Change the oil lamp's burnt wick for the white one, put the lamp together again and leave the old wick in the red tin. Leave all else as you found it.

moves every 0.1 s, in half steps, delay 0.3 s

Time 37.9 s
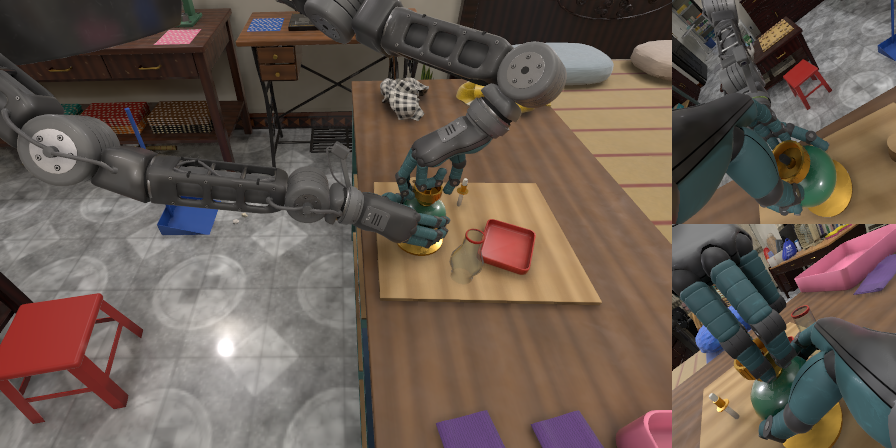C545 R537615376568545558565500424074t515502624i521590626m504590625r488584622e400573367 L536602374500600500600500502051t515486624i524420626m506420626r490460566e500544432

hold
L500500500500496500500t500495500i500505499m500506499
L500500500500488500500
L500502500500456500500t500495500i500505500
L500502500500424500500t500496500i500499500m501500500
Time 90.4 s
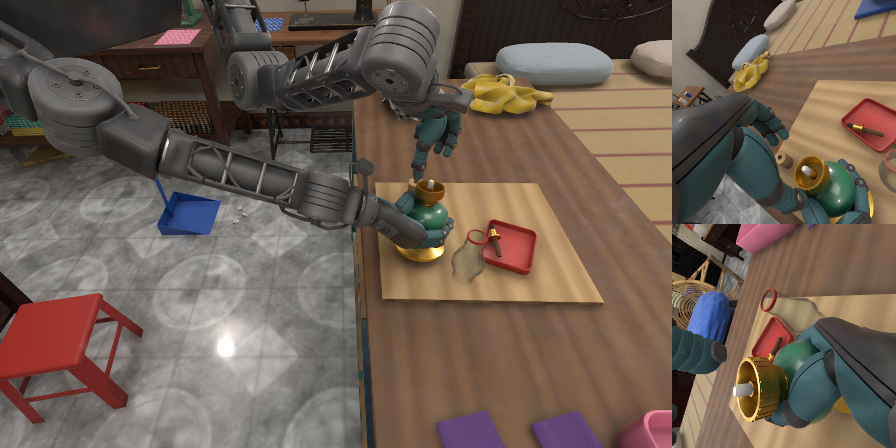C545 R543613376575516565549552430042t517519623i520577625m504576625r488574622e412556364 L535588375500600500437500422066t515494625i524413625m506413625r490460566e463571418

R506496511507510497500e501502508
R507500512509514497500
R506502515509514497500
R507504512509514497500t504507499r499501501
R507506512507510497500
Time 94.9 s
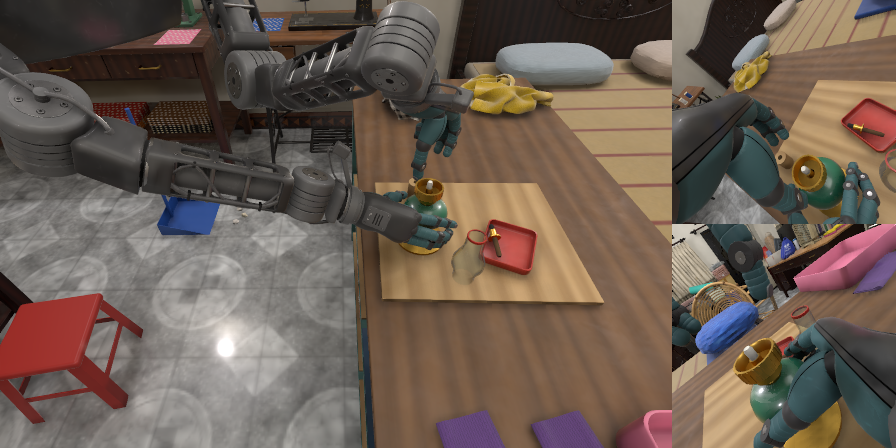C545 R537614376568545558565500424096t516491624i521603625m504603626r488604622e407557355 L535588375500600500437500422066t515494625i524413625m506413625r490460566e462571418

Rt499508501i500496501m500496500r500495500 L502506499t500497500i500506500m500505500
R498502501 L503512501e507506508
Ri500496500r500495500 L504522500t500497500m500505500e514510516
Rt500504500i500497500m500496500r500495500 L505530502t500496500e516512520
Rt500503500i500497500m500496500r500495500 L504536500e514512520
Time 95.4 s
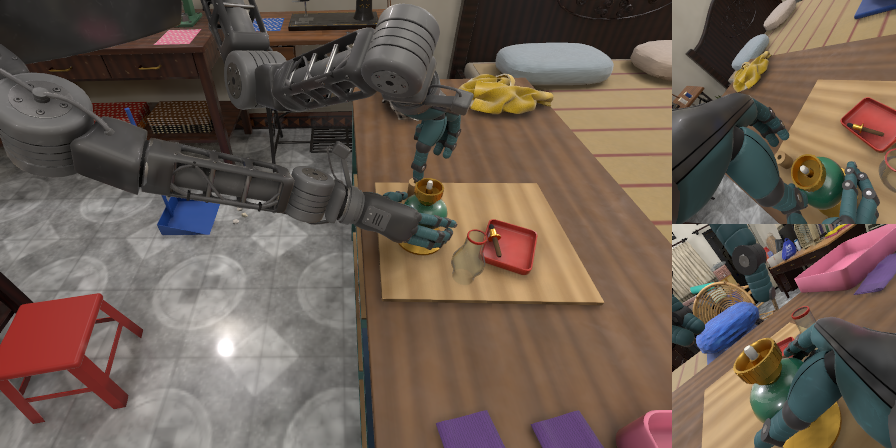C545 R537615376568545558565500424089t515496625i521600626m504600626r488600622e407558355 L536589375500600500437500422060t515492625i524417625m506416625r490460566e462571418

Rt500503500i500496500m500496500r500495500 L504538500i500502500m500502500e514512520
R500500500t500498500m500496500r500495500 L503538501i500500501m500501500e514512520
Ri500497500m500496500r500495500 L500534500t500496499i500502500m500503499e514512520
Ri500497500m500496500r500495500 L499526498t500499500i500499500m500499500e512508515
Rm500495500r500495500 L502516499m500499500e510504511
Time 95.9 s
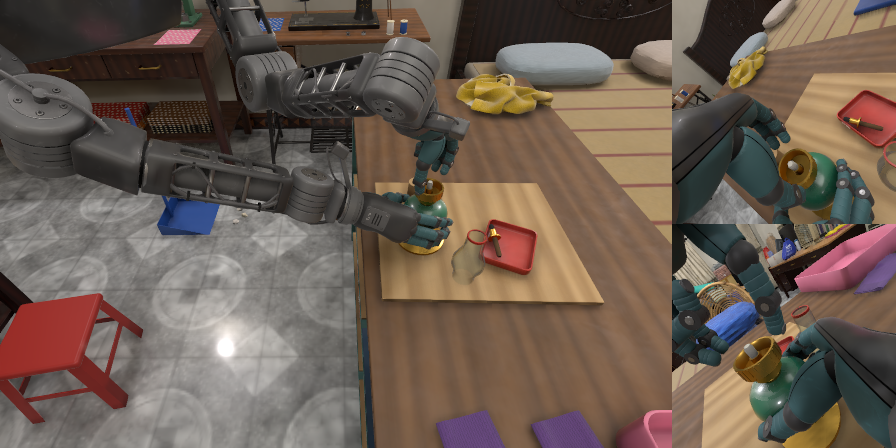C545 R537615376568545558565500424081t515499625i521594626m504595626r488593622e407558355 L537599375500600500437500422054t515488625i524420625m506419625r490460566e466574424

Ri500497500m500495500r500495500 L500508500
Ri500497500m500501500r500495500
Rr500495500
Rt500502501i500501500m500499500r500501500
Rt500508501i500498500m500497499
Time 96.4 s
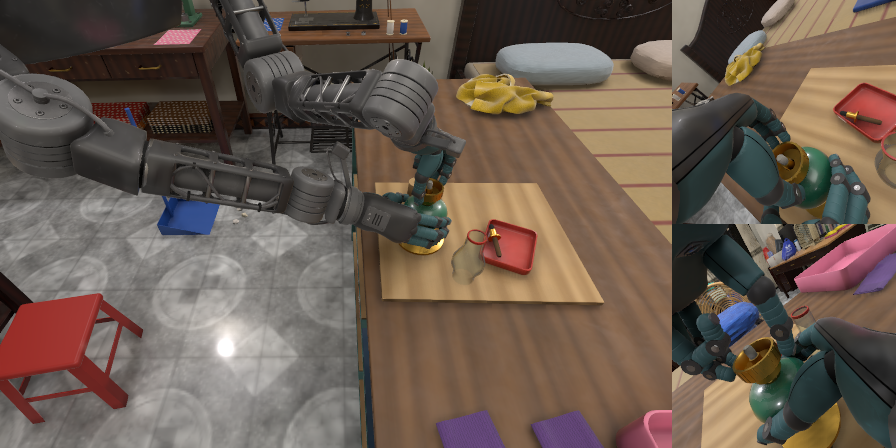C545 R537615376568545558565500424079t515497625i521591626m504591626r488586621e407558355 L537603375500600500437500422053t515487625i524419625m506419625r490460566e468576426

Rt501513501i500494500m500495499
Rt501514500i500492500m500495499 L502500499
R498500501m500494500 L503498497
Ri500492501m500493500r500499500
Rt500512501
hold
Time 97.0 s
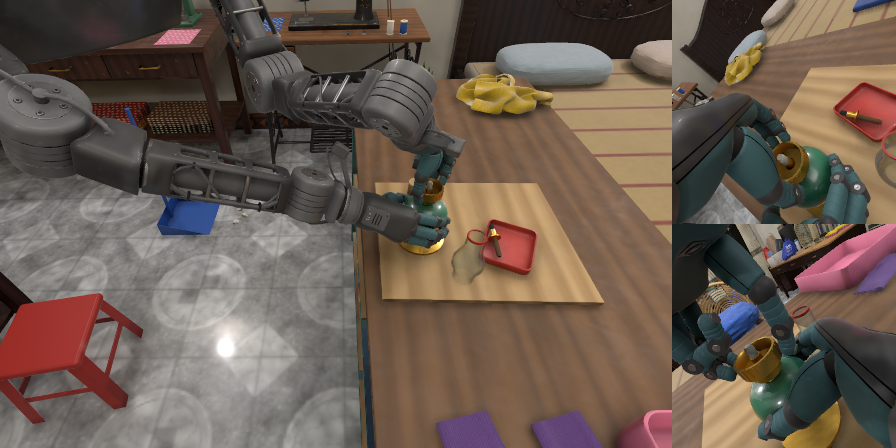C545 R537615376568545558565500424075t515501625i521591625m504592625r488586621e407558355 L537603375500600500437500422054t515487625i524419625m506419625r490460566e468575426

R500500500
L500500500500502500500t500495500i500505500m500505500
L500500500500506500500
L500500500500526500500i500505500e518518536
L500502500500566500500t500496500i500505500m500505500e534540579
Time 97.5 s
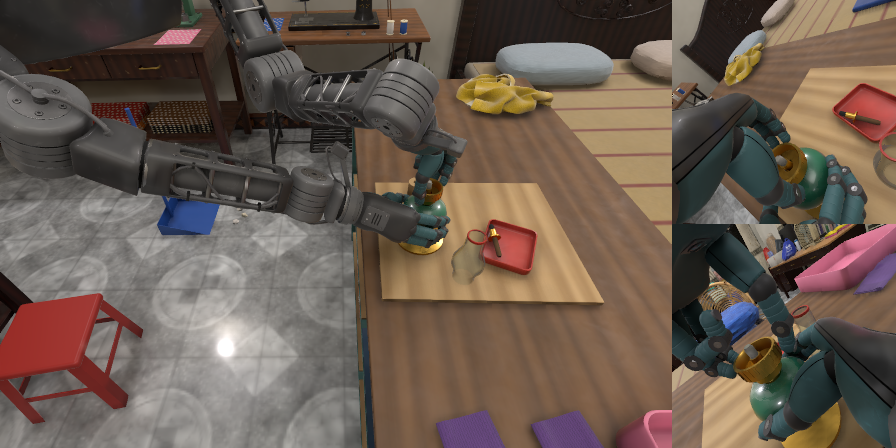C545 R537615376568545558565500424075t515501625i521590626m504591625r488586621e407558354 L537603375500600500437500423052t515487625i524420625m506419625r490460566e468575426

L501504502502600499500t500496500i500505500m501500500
L498504501503612501500t500501500i500505500e525544608
L497502499501614502500t499499500i500501500m501500500e532528610
L498502501500614500500t499494499i500503500m500504500
L496502501500614500500t500486498i499505499m499507499r500500497
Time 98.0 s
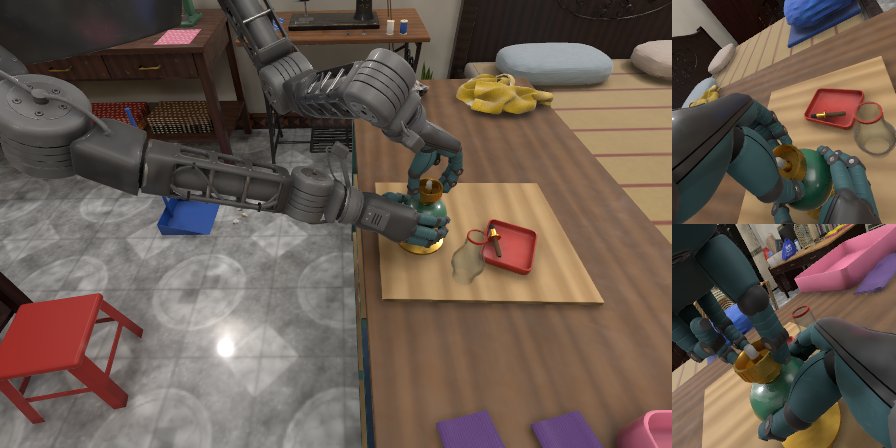C545 R537615376568545558565500424075t515501625i521590626m504591625r488586621e407558354 L537603374500600500403500476043t516483625i524426626m507423625r490460566e474584445

L498500501498612501500t500482496i499508498m499508498
L501500502499612503500t500484497m500508498r500500497
L501500502499614503500t500484497i499509499m500509498r500500497
L503500501498614501500i499509499
L503498501498612501500r500500497
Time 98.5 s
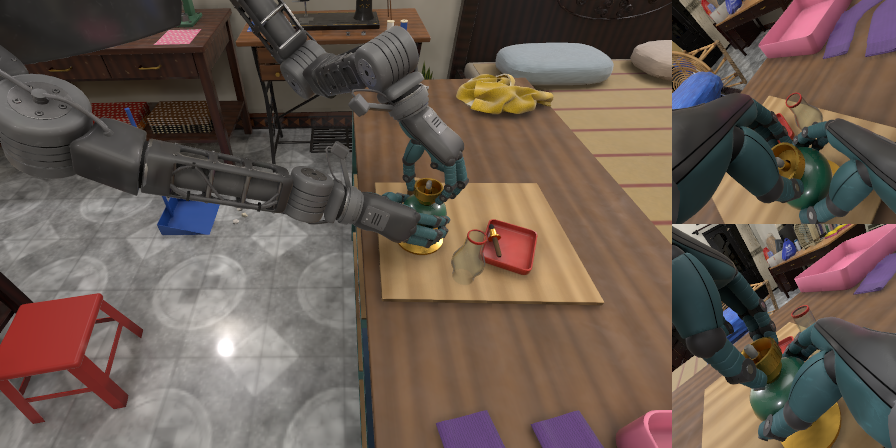C545 R537615376568545558565500424075t515501625i521590626m504591625r488586621e407558354 L536603374500600501431499572040t516481624i524427625m506425625r490460563e483584468

L503498503501612502500t500483497r500499497
L503498503501612502500
L504498500498592501500i499508498r500499497
L504498499498548501500
L502498499
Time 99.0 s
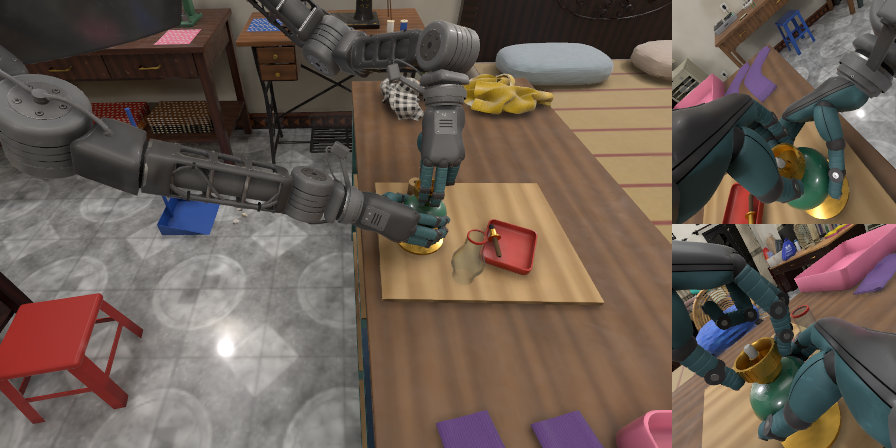C545 R537615376568545558565500424075t515501625i521590626m504591625r488586621e407558354 L536603375500600501527499596040t516482625i523428626m506426625r490459558e496573468

L502498499500502500500r500499499
hold
hold
Rt501507501i499496500m500497500 Lt499490498i500504499m500504499
Rt500501500i500499500m500499500 Lt500499500i500501500m500501500
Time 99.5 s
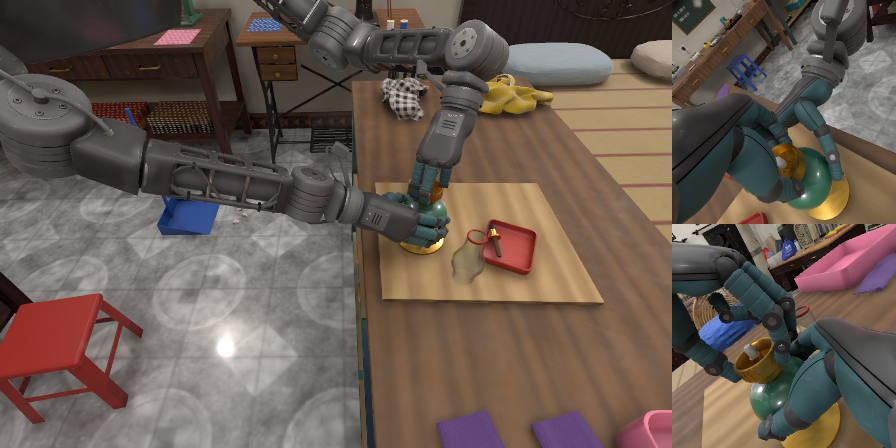C545 R537615376568545558565500424075t515501625i521590626m504591625r488586621e407558355 L536603375500600500547500588040t517482625i524428625m506426625r490458556e498570464

Rt500498500i500502500m500502500r500502500 Lt500502500i500498500m500498500r500501500
Rt500496500i500503500m500503500r500504500 Lt500504500i500496500m500496500
Rm500503500 Lt499508500i500489500m500491500r500501502
Rt500499500 Lt498511500i500486500m500490500r500501505
Ri500503500m500504500r500509500 Lt499507500i500490500r500501505
Rt500500499i500503500r500510500 Lt499503500i500496500r500501506
Rt500498500i500503500r500508500 Lr500501505
Lr500500504
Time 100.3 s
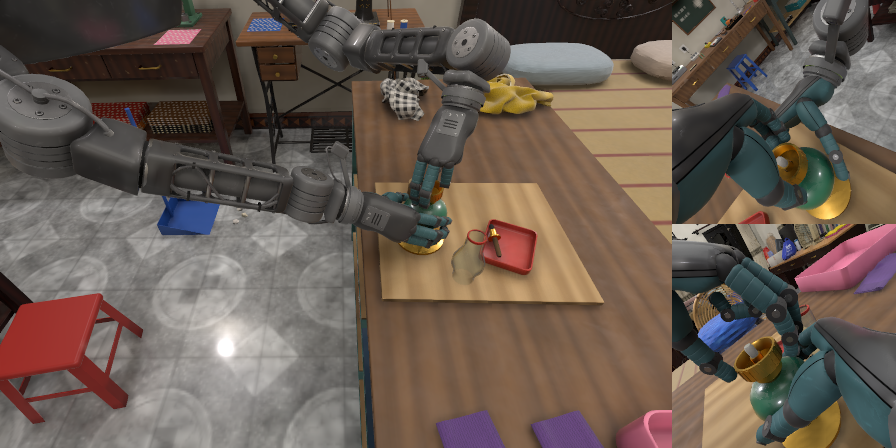C545 R537615376568545558565500424083t515497625i521595626m504596625r488591622e407558354 L536603375500600500547500588064t516493625i524413626m506415625r490459560e498569464

Rt500498500
Lr500500501
Lr500500501
hold
hold
hold
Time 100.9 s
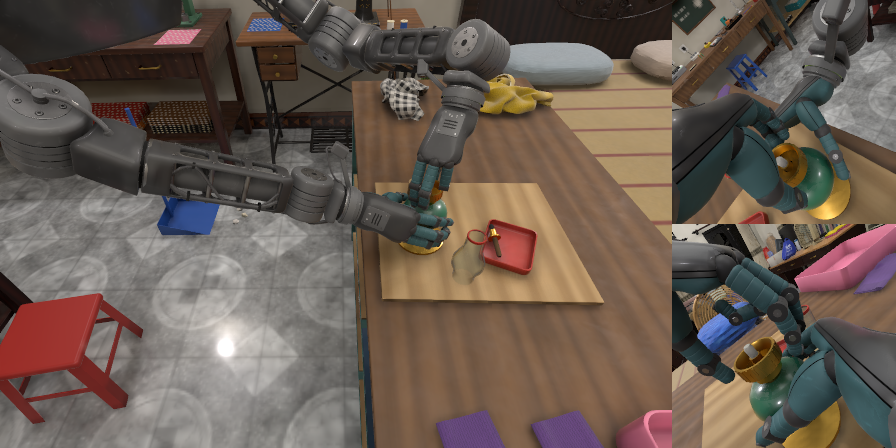C545 R537615376568545558565500424088t515495625i521598626m504598625r488599622e407558354 L536603375500600500547500588065t515493625i524413626m506414625r490460566e498569464

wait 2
Rt500504500i500497500m500495500r500495500 Lt500497500i500505500m500505500
L502500499
Ri500497500r500495500 L504500499t500497500m500505500
Rt500503500i500497500m500495500r500495500 L503500497t500497500i500503500m500503500
Rt500503500m500495500r500495500 Lt500497500
Rt500503500i500497500m500495500r500495500 L502500499t500497500i500502500
Rt500498500i500497500m500501500r500495500 Lt499500500m500501500
Rr500495500 Lt500495499i500504499m500503499r500500499
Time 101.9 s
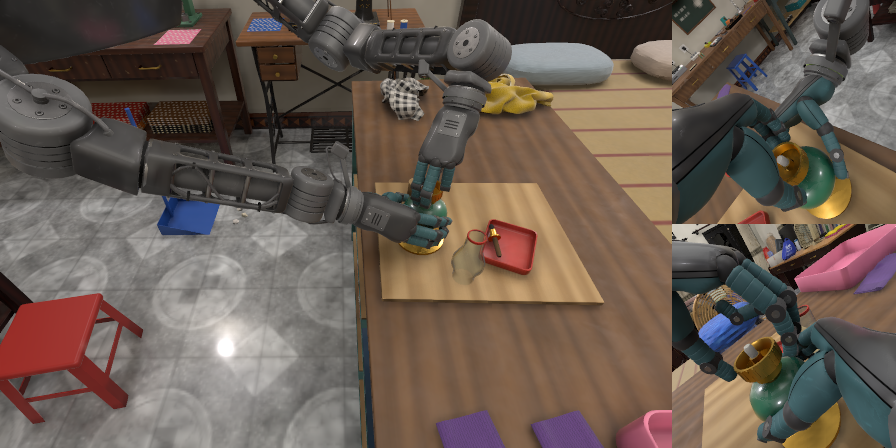C545 R537615376568545558565500424079t515499625i521593626m504592625r488592622e407558354 L537603374500600500547500588056t515490625i524419626m506419625r490460566e499569463

Rt500504501i500501500m500499500r500499500 Lt500498500i500502500m500501500r500501500
Rt500511501i500498500m500496500r500501500 Lt500492499i500504500m500503499r500500498
Rt500516500i500494500m500495499 Lt500501500i500498500m500498500r500500501
Ri499492500m500494499
Li500497500r500500501
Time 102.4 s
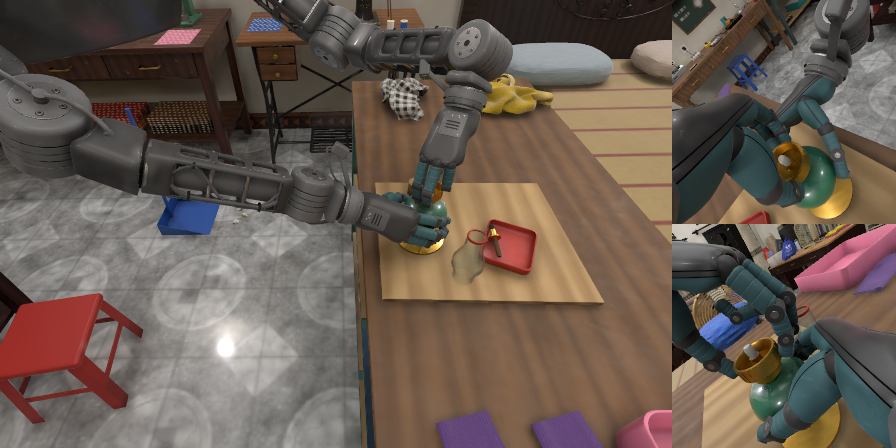C545 R537615376568545558565500424077t515500625i521592626m504592626r488586622e407558354 L537603374500600500547500588048t515485624i524422625m506422625r490460566e499569463

hold
Rt501513501i500493501
R500500496
hold
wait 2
L500500500500504500500t500494500i500505500m500505500
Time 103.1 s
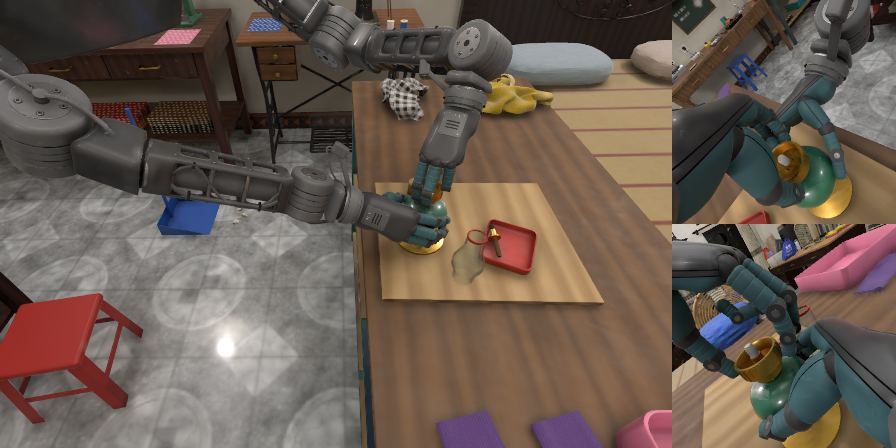C545 R537615376568545558565500424075t515502625i521591626m504592625r488587622e407558355 L537603374500600500547500588051t515486624i524420625m506420625r490460566e499569463

L500500500500512500500
L500500500500542500500i500505500
L501498497500572500500t500501500i499500500m500504500
L503498497500586500500t500497500i500502500m500502500
L502496499502582499500t500490498i499505499m500504499r500500498
L501496502502552499500t500483497i500508499m500506498r500500497
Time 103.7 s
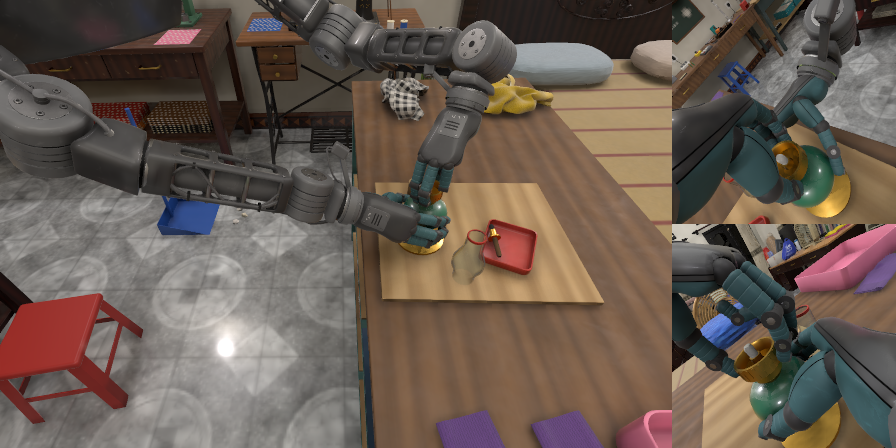C545 R537615376568545558565500424075t515501625i522591626m504591625r488587622e407558355 L537603375500600500565500576044t516482624i524424625m506424625r490460566e501564456

Li499508499
L501498502500502500500t501484497i499509499m500508498r500500497
Lr500500497
Lt502488498i499507499m500506498r500500498
L500498500500492500500t501496500i500502500m500502500r500500501
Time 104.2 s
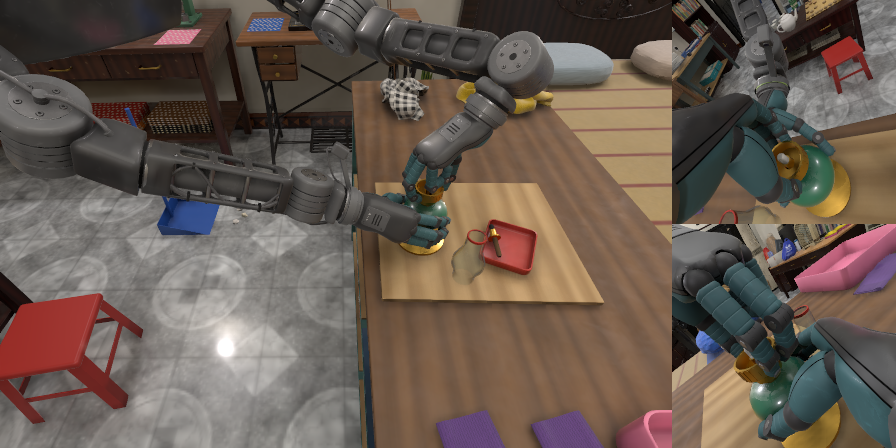C545 R537615376568545558565500424075t515501625i522591626m504591625r488587622e407558355 L537603374500600500593500538041t514481624i524425625m506425625r490460564e502554445

L500500500500478500500t500501500i500499500m500499500r500500502
L500500500500444500500t500503500i500496500m500496500
L500502500500408500500t500503500i500496500m500496500
L498504501500390500500
L497502499497388499500t501502500r500500501
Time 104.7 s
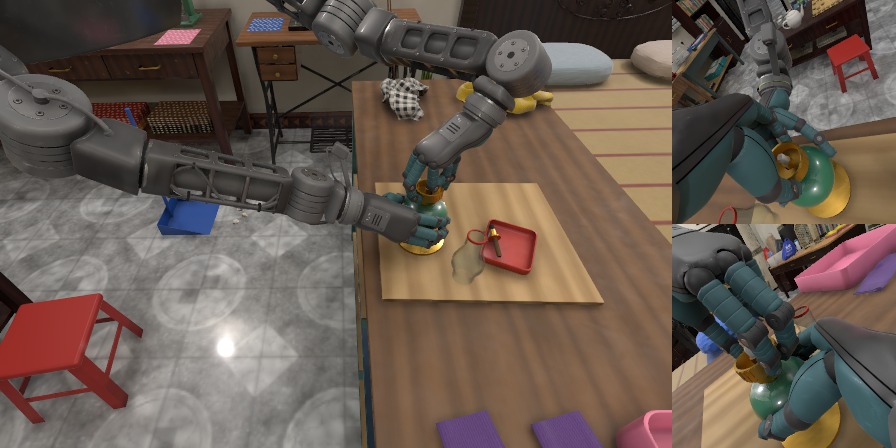C545 R537615376568545558565500424075t515501625i522591626m504591625r488587622e407558355 L537603374500600500587500549044t514482624i524424626m506424625r490460563e502559450

L499500498497388499500t501502500r500500502
L499500498498388501500r500500502e461550555
L499500498498388501500m501500500r500500502
L497500497498388501500
L499500498498386501500e453538477
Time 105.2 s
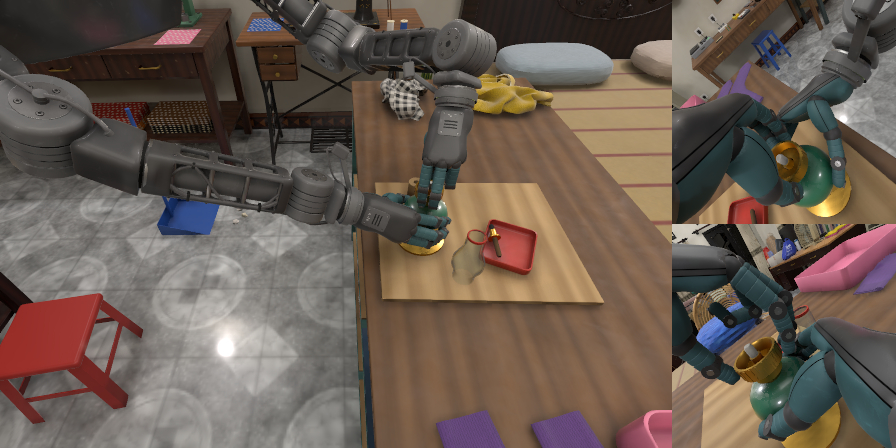C545 R537615376568545558565500424075t515502625i522591626m504591625r488587622e407558355 L537603375501600501506499600050t515486624i524420626m506420625r490460564e494576472

L499500496500386500500
L499500496500386500500
L499498498500386500500
L499500498502386499500
L499500496502388499500
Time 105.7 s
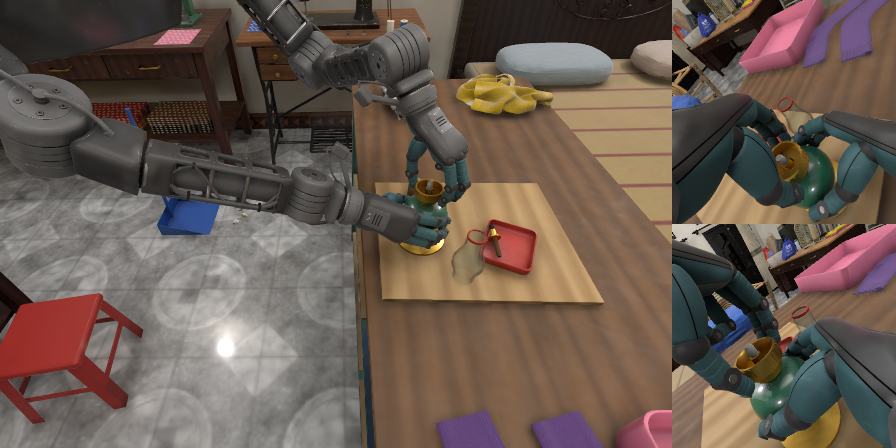C545 R537615376568545558565500424075t515502625i522591626m504592625r488587622e407558355 L537603374500600500417500555051t515486624i524420626m507420625r490460566e482585465

L497498497502388499500
L497498499503388501500
L499496498501394502500e471448387
Ri498494500m501495500 L501496497500402500500e448438376
L494500496503432501500e451444403
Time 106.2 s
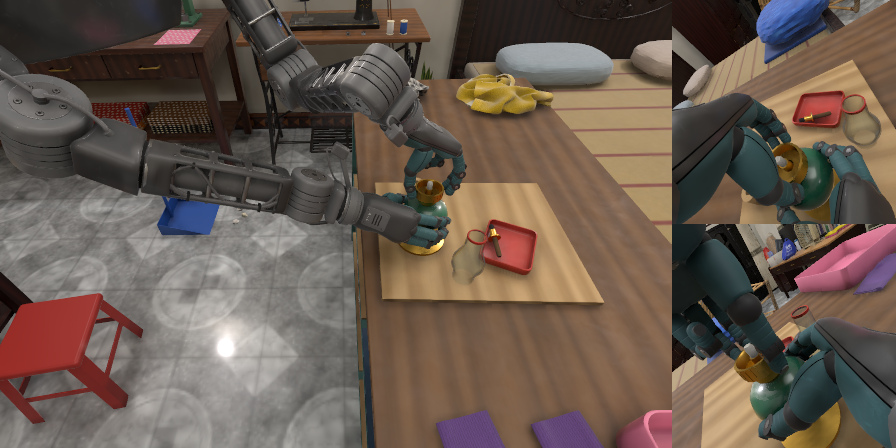C545 R537615376568545558565500424075t515502625i522591626m504591625r488587622e407558355 L537603375500600499410500456051t515486624i524420626m507420625r490460566e474580438

L490504495503470503500
L496502500
hold
L499498496500502500500
hold
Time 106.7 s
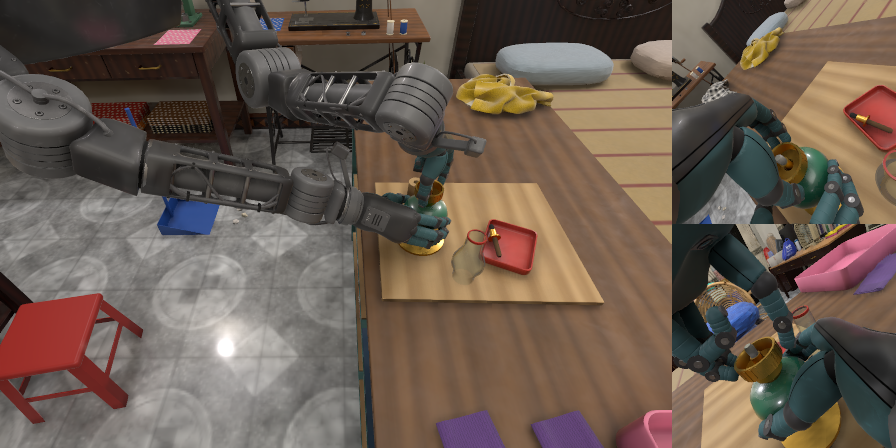C545 R537615376568545558565500424075t515502625i521591626m504592625r488587622e407558355 L537603374500600500452500412051t515487624i524420626m507420625r490460566e467571420

Lt500495500i500505500m500505500
L500500500500504500500
L500500500500514500500t500495500i500505500m500505500e504514516
L500502500500536500500t500496500i500501500m500500499e512534543
L500502500500562500500i500503499m500502499e525548572
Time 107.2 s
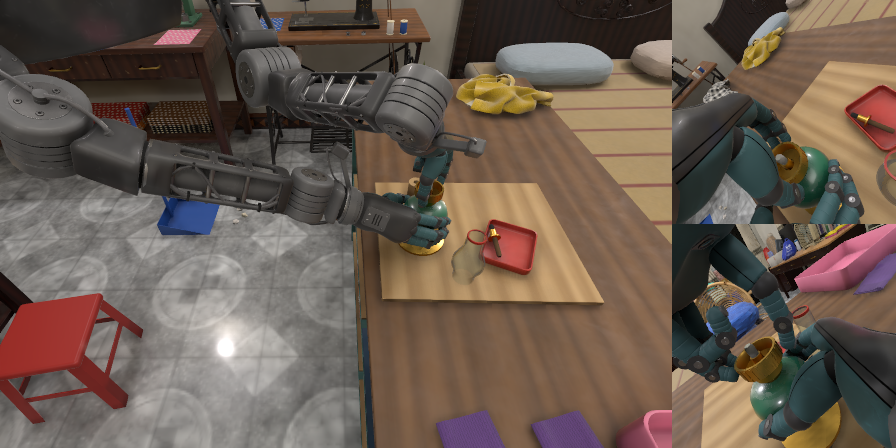C545 R537615376568545558565500424075t515502625i521591626m504592625r488587622e407558355 L537603374500600500451500413047t515485624i524422626m507422625r490460566e467571420

L498502501502588499500t501491499i499505499m500505499r500500498e524556593
L498504501503606501500t501485497i499508498m500509498r500500497
L497502499501612502500e522546605
L499502498500612500500t500484497i499509499m500509498r500500497e541528615
L500504500500614500500t500485497r500500497
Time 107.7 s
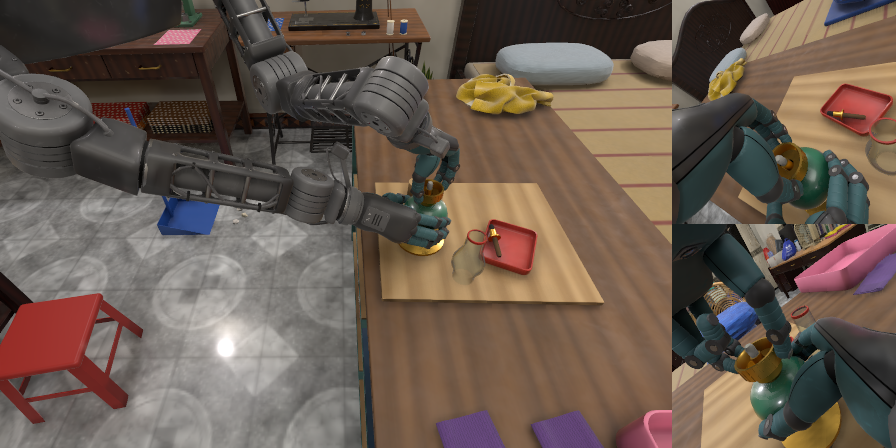C545 R537615376568545558565500424075t515502625i521591626m504592625r488587622e407558355 L537603374501600500413501450042t516482625i524425625m506424625r490460565e471583439

L498504501501612502500i499508499
L498504501499612503500r500500497
L498504501499612503500
L499504503499612503500
L501504502501612502500r500499498
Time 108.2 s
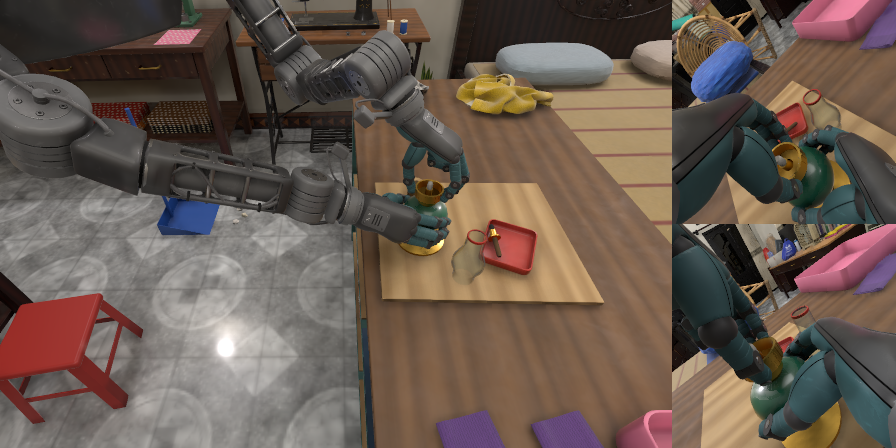C545 R537615376568545558565500424075t515502625i521591626m504592625r488587622e407558355 L536603374501600501413500550041t514481624i524426625m506424625r490460560e481586465

L501504502501612502500
L501504502501612502500
L501502502501612504500t502484497r500499499
L501502502501612504500
L501502502501612502500
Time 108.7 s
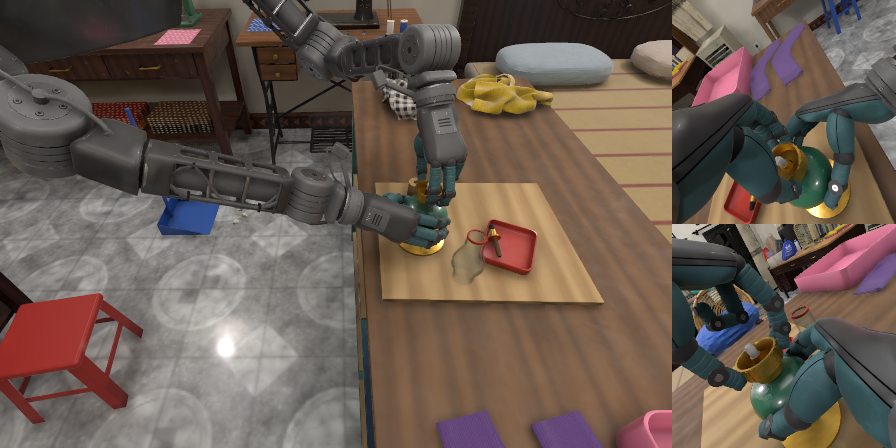C545 R537615376568545558565500424075t515502625i521591626m504592625r488587622e406558355 L536603374501600500500500600041t514482624i524427625m506425625r490459557e494575470

L501502502501608502500r500499499
L501500502501584502500
L501500502502556499500
Rt500513500i500494500 L499500503502528499500
L501500502502510499500
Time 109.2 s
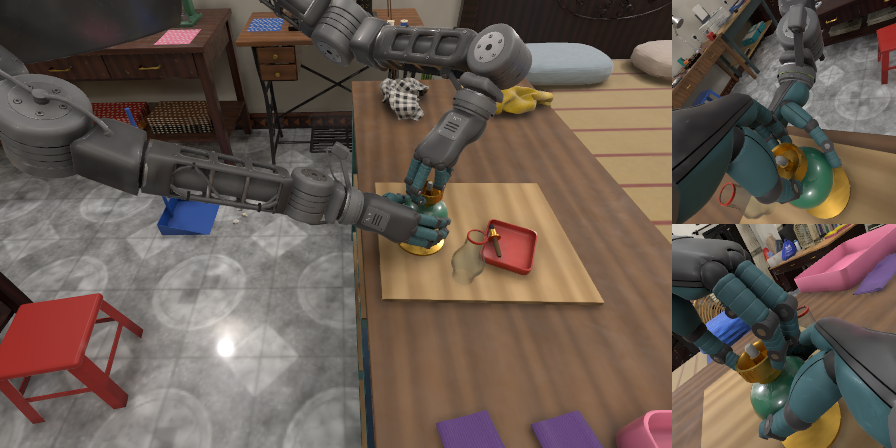C545 R537615376568545558565500424075t515502625i520591626m504592625r488587622e407558355 L536603374500600500584501554041t515482624i524427625m506425625r490457556e502558449

hold
hold
L500500500500492500500t501488498i500505499m500506499
L500500500500478500500t500497500i500501500m500502500
L499502498499442498500t500501500i500499500m500499500
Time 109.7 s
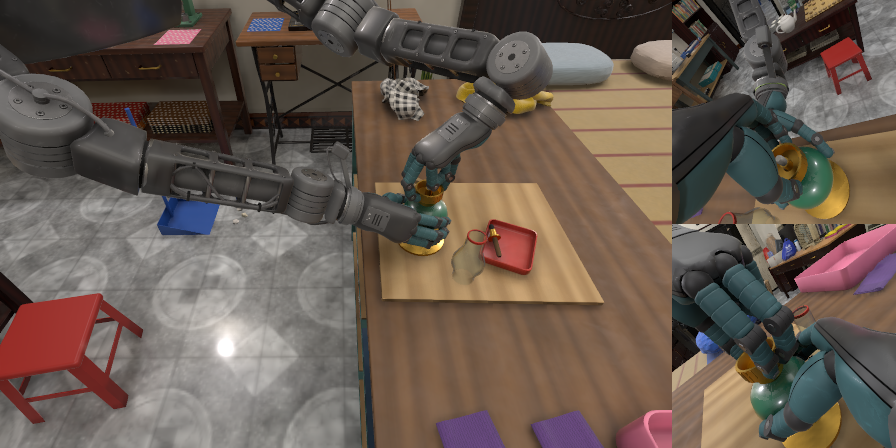C545 R537615376568545558565500424075t515502625i521591625m504592625r488587622e407558355 L536603375500600500593500537041t515482624i524427625m506425625r490457556e502555445

L499502498499408498500t500503500i499496500m500497500
L498502501500390500500t500504500i499496500m500496500
L500502500498386501500
L499500498497388499500e461560574
L499500498498388501500t501500500i500498500r500502504
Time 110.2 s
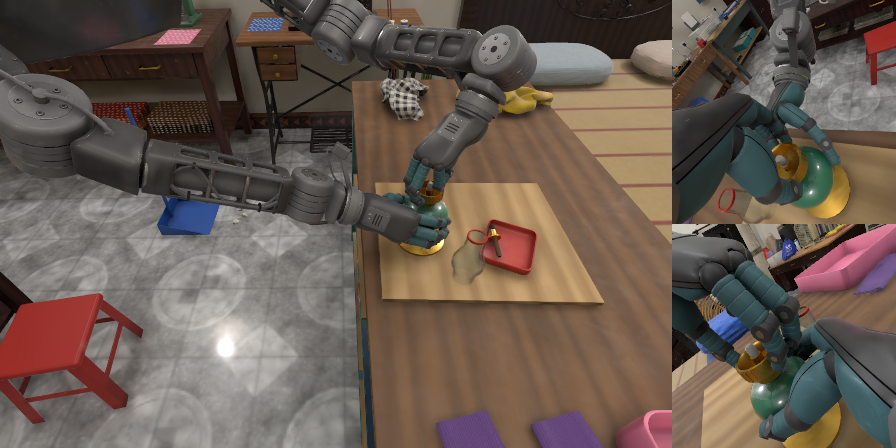C545 R537615376568545558565500424075t515502625i521591625m504592625r488587622e407558355 L536603374501600501563499577046t514484624i524424625m506423625r490457556e499567461

L499500496498386501500t501500500r500503506
L499500498498386501500r500503507e455542504
L499500498497388499500r500501506
L499500498500388500500r500500504
L501500497500386500500r500499503
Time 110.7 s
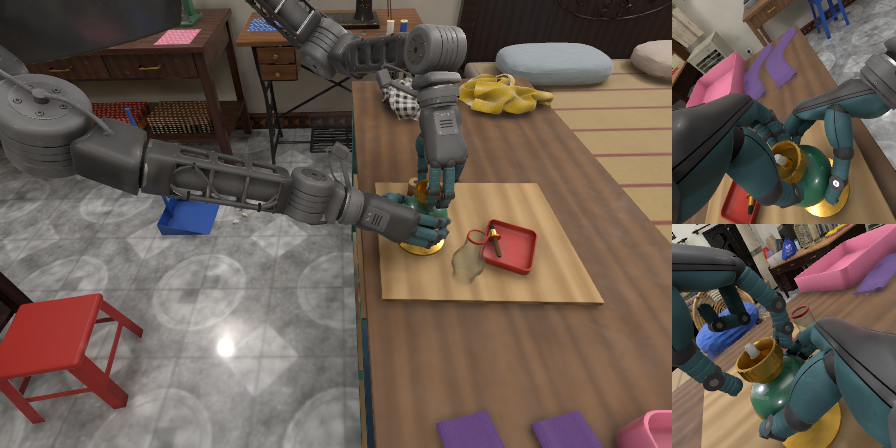C545 R537615376568545558565500424075t514502625i521591625m504592625r488587622e407558355 L537603374500600501465499594051t515486624i523421625m506421625r490460560e489581473

L501498497500386500500
L499498498502386499500
L499500498502386499500
L499500496502388499500
L497498499503390501500
